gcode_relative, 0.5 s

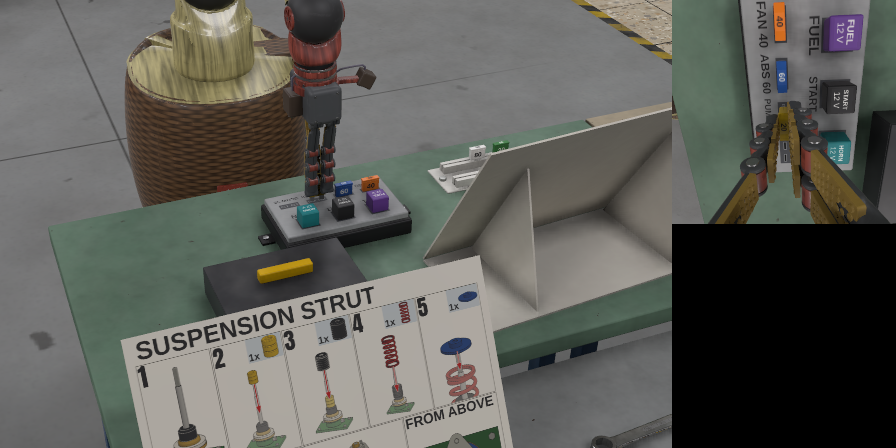R 561 91 897, 0 0 -100, 99 14 0, 8. Camera 1929 -206 1745, -81 19 -55, 23 97 0

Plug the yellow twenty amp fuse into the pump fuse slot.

G91 G1 X-1.3 Y0.4 Z-11.7 A0.0 B0.0 C0.0 S0.0
